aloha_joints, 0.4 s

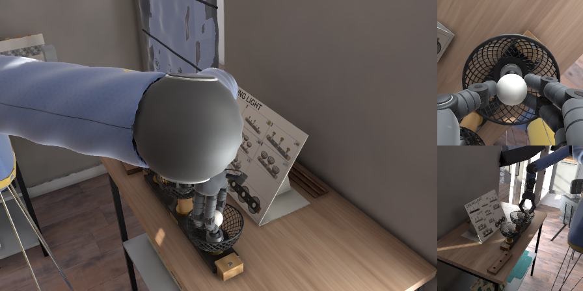R joints 107 63 -125 126 -69 -6 -65, 564 -392 133, 0 1 -100, -82 -57 -1, 35, tips 0 -29 176, 15 29 178, -15 28 178. Torso joints 830. Base. Camera 178 -1085 877, 42 72 -55, 86 -51 -2
[1.870, 1.108, -2.185, 2.203, -1.208, -0.099, -1.143, 0.23, 0.000, -0.029, 0.176, 0.015, 0.029, 0.178, -0.015, 0.028, 0.178, 0.830, 0.000, 0.000, 0.000]

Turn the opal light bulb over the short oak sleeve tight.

[1.841, 1.114, -2.150, 2.200, -1.229, -0.102, -0.379, 0.13, 0.000, -0.021, 0.174, 0.015, 0.022, 0.177, -0.015, 0.022, 0.176, 0.831, 0.000, 0.000, 0.000]
